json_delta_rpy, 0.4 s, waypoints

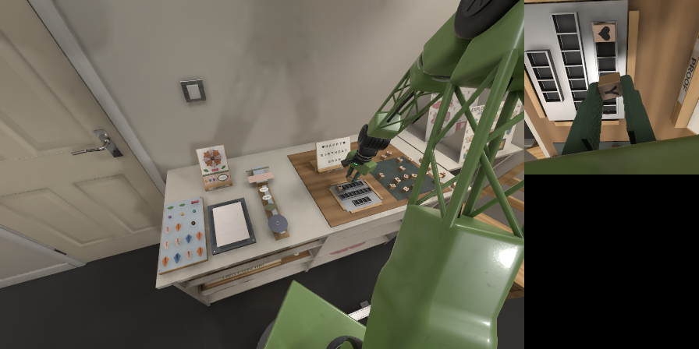R 700 168 64, 1 0 -100, 49 87 0, 23. Base. Camera 8 236 687, 59 36 -73, 52 -85 0

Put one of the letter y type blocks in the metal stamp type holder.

{"arm": {"position": {"x": -25.1, "y": 14.9, "z": -14.0}, "rotation": {"roll": -0.1, "pitch": 0.2, "yaw": -12.4}, "grip": 0.00}, "base": {"forward": -0.1, "left": 0.1, "turn_left": 0.0}}
